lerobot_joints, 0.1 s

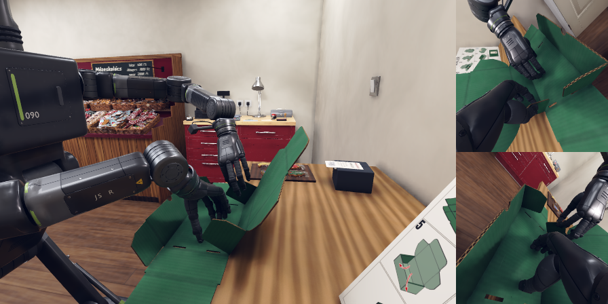R joints 50 23 -54 81 68 -62 -46, 531 -43 868, 22 -1 -97, 14 99 2, 75, tips 13 2 125, 21 90 126, 4 93 125, -12 94 121, -27 94 108. L joints 87 31 -100 78 97 -46 -47, 574 105 929, 29 18 -94, -11 98 16, 21, tips 21 -51 121, 21 -63 125, 4 -111 125, -12 -94 122, -28 -71 109. Torso joints 337. Base. Camera 691 -535 1189, -20 95 -25, 98 20 -2
{"right_j1.pos": 50.5, "right_j2.pos": 23.4, "right_j3.pos": -54.0, "right_j4.pos": 80.9, "right_j5.pos": 67.5, "right_j6.pos": -61.6, "right_j7.pos": -46.4, "right_grip.pos": 78, "right_thumb_x.pos": 13.3, "right_thumb_y.pos": 1.6, "right_thumb_z.pos": 124.6, "right_index_x.pos": 20.8, "right_index_y.pos": 89.8, "right_index_z.pos": 125.6, "right_middle_x.pos": 4.3, "right_middle_y.pos": 93.2, "right_middle_z.pos": 125.2, "right_ring_x.pos": -12.4, "right_ring_y.pos": 94.0, "right_ring_z.pos": 121.4, "right_little_x.pos": -27.4, "right_little_y.pos": 93.6, "right_little_z.pos": 107.6, "left_j1.pos": 87.5, "left_j2.pos": 31.0, "left_j3.pos": -100.3, "left_j4.pos": 77.5, "left_j5.pos": 96.6, "left_j6.pos": -45.7, "left_j7.pos": -47.4, "left_grip.pos": 22, "left_thumb_x.pos": 20.6, "left_thumb_y.pos": -50.8, "left_thumb_z.pos": 121.0, "left_index_x.pos": 20.7, "left_index_y.pos": -63.2, "left_index_z.pos": 124.6, "left_middle_x.pos": 3.9, "left_middle_y.pos": -110.9, "left_middle_z.pos": 124.7, "left_ring_x.pos": -12.2, "left_ring_y.pos": -93.9, "left_ring_z.pos": 122.0, "left_little_x.pos": -27.8, "left_little_y.pos": -70.9, "left_little_z.pos": 109.2, "t1.pos": 336.5, "forward.pos": 0.0, "left.pos": 0.0, "turn_left.pos": 0.0}

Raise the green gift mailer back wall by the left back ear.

{"right_j1.pos": 50.1, "right_j2.pos": 22.7, "right_j3.pos": -55.3, "right_j4.pos": 79.0, "right_j5.pos": 65.5, "right_j6.pos": -61.4, "right_j7.pos": -46.1, "right_grip.pos": 79, "right_thumb_x.pos": 15.2, "right_thumb_y.pos": 2.4, "right_thumb_z.pos": 124.7, "right_index_x.pos": 20.8, "right_index_y.pos": 92.7, "right_index_z.pos": 125.8, "right_middle_x.pos": 4.3, "right_middle_y.pos": 93.4, "right_middle_z.pos": 125.2, "right_ring_x.pos": -12.4, "right_ring_y.pos": 93.8, "right_ring_z.pos": 121.4, "right_little_x.pos": -27.7, "right_little_y.pos": 94.9, "right_little_z.pos": 106.7, "left_j1.pos": 88.5, "left_j2.pos": 31.4, "left_j3.pos": -103.8, "left_j4.pos": 82.6, "left_j5.pos": 91.2, "left_j6.pos": -45.2, "left_j7.pos": -39.8, "left_grip.pos": 7, "left_thumb_x.pos": 23.7, "left_thumb_y.pos": -70.8, "left_thumb_z.pos": 109.0, "left_index_x.pos": 20.2, "left_index_y.pos": -45.0, "left_index_z.pos": 117.6, "left_middle_x.pos": 3.9, "left_middle_y.pos": -111.0, "left_middle_z.pos": 124.7, "left_ring_x.pos": -12.5, "left_ring_y.pos": -93.2, "left_ring_z.pos": 122.2, "left_little_x.pos": -27.8, "left_little_y.pos": -70.7, "left_little_z.pos": 109.2, "t1.pos": 335.6, "forward.pos": -0.1, "left.pos": 0.0, "turn_left.pos": 0.0}
